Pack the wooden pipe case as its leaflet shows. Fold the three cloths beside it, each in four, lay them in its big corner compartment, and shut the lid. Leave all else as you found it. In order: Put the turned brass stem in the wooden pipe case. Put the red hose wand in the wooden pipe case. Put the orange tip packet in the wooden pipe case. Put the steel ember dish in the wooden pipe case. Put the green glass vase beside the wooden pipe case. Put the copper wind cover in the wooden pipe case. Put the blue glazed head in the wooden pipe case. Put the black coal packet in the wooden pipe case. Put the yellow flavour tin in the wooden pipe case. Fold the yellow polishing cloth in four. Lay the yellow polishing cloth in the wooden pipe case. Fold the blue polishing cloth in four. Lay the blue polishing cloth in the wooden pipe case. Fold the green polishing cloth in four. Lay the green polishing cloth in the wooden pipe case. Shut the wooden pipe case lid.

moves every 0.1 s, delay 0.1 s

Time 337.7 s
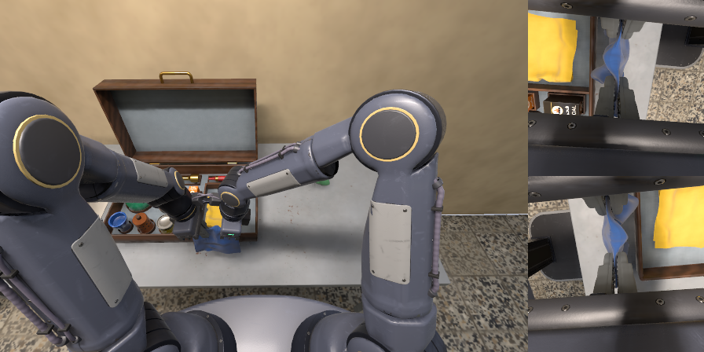C552 R472661321479598500498500600004e538549303 L456660320520598500502500400004e443535279 E500552

R505517525 L505517525
R503515528500500500500 L503515528
R502513530 L501512531
R501510531499500500500 L500510532499500500500e509517526
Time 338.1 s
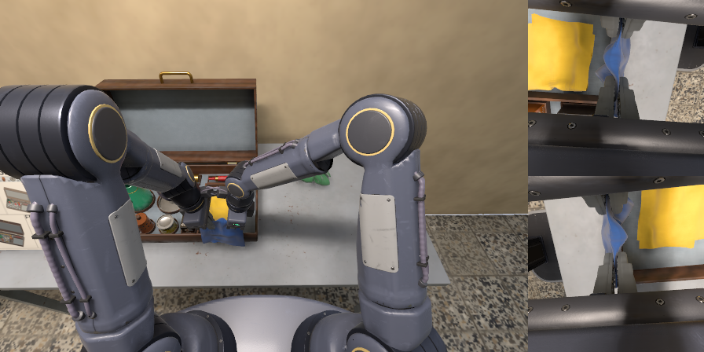C552 R473668332479598499498500600004e538555310 L457668331520598500502499400004e447541291 E500552

R501510530498500500500 L500510531498500500500e510518526
R500511531497500500500 L500511530498499500500e509520526
R500512530497500500500 L500512530497499500500e507521526
R500513529496500500500 L500513529496500500500e507524526
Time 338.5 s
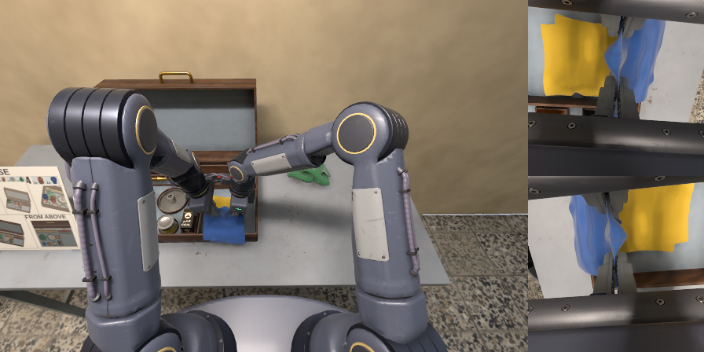C552 R473672345479598496498504600004e538564317 L457672344521598497502496400004e450548302 E500552

R500514528496500500500 L500514528496500500500e507526526
R500516527495500500500 L500516527495500500500e507529526
R500517526495500500500 L500517527495500500500e506531526
R501518526494500500500 L500518526494500500500
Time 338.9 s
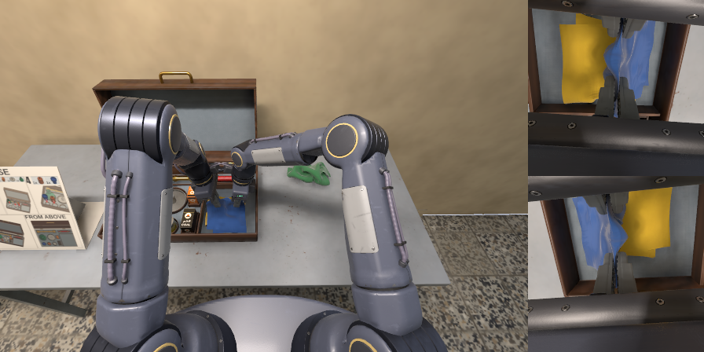C552 R473679356480597489499511599004e538575324 L457679356521597490501489401004e453558312 E500552

R501518525494500500500 L501518525494499500500
R500517522495500500500 L501517521495499500500
R500515518496500500500 L500515518496500500500
R500513515496500500500 L500513515496500500500
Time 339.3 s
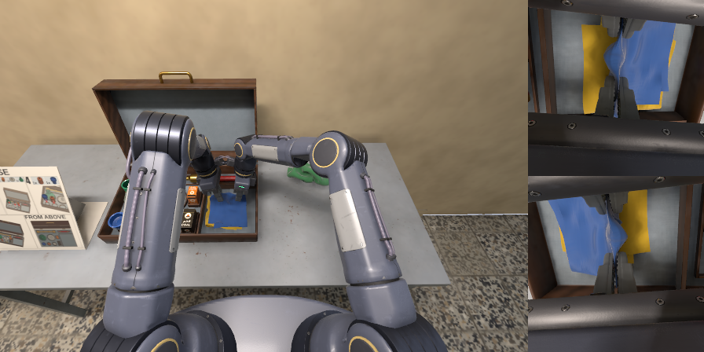C552 R472686366480596481499519598004e535590330 L457686366521596482502481402004e454572321 E500552

R500511512496500501500 L500511513496500500500
R500509508 L500508509
R501506505499500500500 L500506506499500500500
R501502503
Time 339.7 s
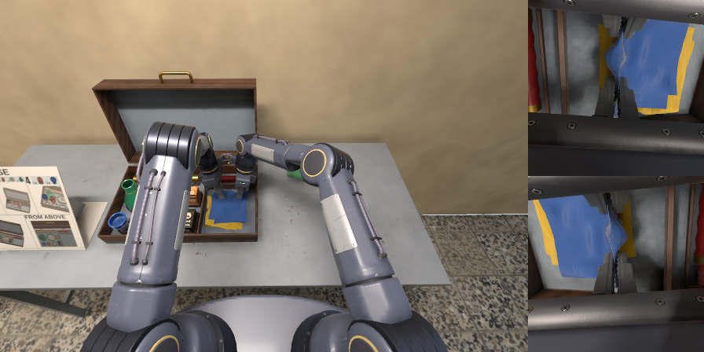C552 R472691371479595477498524597004e531601331 L457691371521595477502476403004e454582327 E500552

hold
hold
hold
L501499499499500500500
R501499499499500500521 L501499499499500500520
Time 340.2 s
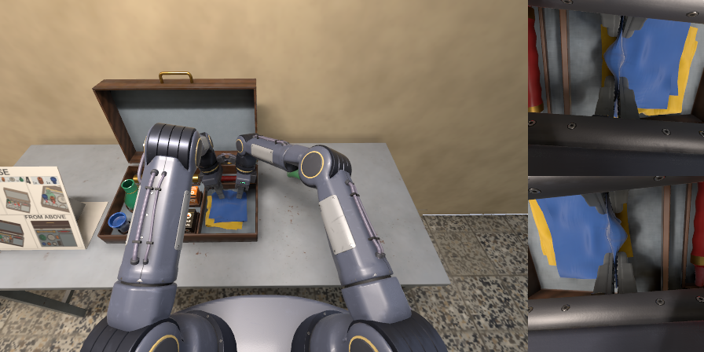C552 R472691372480595476498524597004e531602332 L457691372521595477502476403004e453583327 E500552

hold
hold
L500499499
hold
